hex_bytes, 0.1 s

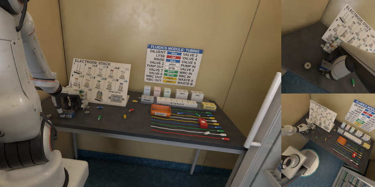R -390 472 748, 1 100 6, 9 -6 99, 36, tips 19 42 178, 31 98 182, 5 101 182, -18 115 173, -39 118 155. Base. Camera 500, 3 39 92, 100 -9 0

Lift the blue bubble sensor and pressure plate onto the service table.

800800800800800800BC37FF7E98018018197FF7FE820806800800800800800800800800800
